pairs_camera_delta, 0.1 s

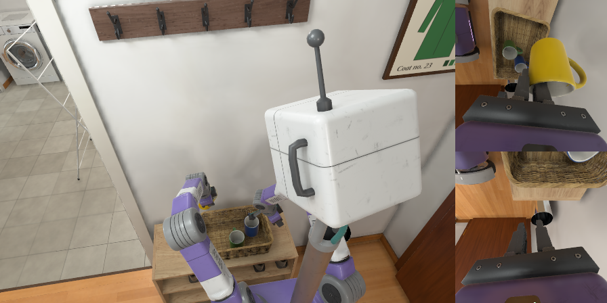R 244 334 1365, 44 58 68, -33 -60 73, 23. L -76 220 1259, 18 47 86, -23 -83 51, 14. Camera 1417, -4 -73 -68

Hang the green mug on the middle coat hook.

R: position x=-46 y=+22 z=+8 rotation rx=+1.5 ry=+2.9 rz=+1.9 | L: position x=-12 y=-38 z=-26 rotation rx=+4.6 ry=-7.6 rz=+2.8 grip=-14
